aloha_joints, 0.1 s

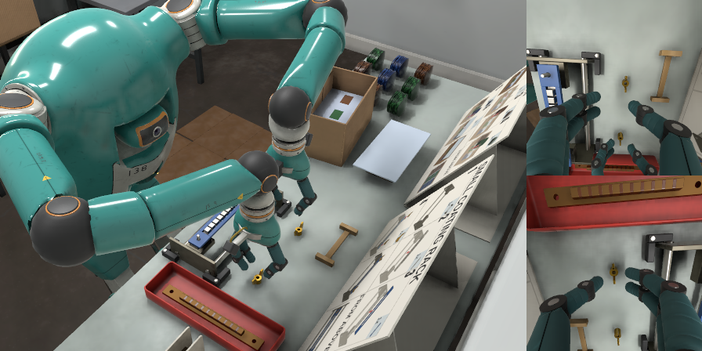R joints 111 53 -82 101 94 -83 -107, 497 -94 47, 0 -2 -100, -100 1 0, 30, tips 0 -24 145, 12 23 146, -12 23 147. L joints 119 48 -82 100 -80 85 77, 476 41 91, -1 1 -100, 100 -1 -1, 38, tips 0 28 146, 12 -27 147, -12 -27 146. Torso joints 404. Base. Camera 867 -608 858, -42 61 -68, 83 56 -1
[2.070, 0.829, -1.434, 1.747, -1.389, 1.476, 1.344, 0.30, 0.000, 0.028, 0.146, 0.012, -0.027, 0.147, -0.012, -0.027, 0.146, 1.940, 0.923, -1.431, 1.759, 1.645, -1.449, -1.874, 0.24, 0.000, -0.024, 0.145, 0.012, 0.023, 0.146, -0.012, 0.023, 0.147, 0.404, 0.000, 0.000, 0.000]

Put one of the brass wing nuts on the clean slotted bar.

[2.028, 0.830, -1.449, 1.687, -1.424, 1.457, 1.267, 0.31, 0.000, 0.028, 0.146, 0.012, -0.027, 0.147, -0.012, -0.027, 0.146, 1.940, 0.923, -1.431, 1.760, 1.646, -1.449, -1.874, 0.24, 0.000, -0.024, 0.145, 0.012, 0.023, 0.146, -0.012, 0.023, 0.147, 0.404, 0.000, 0.000, 0.000]
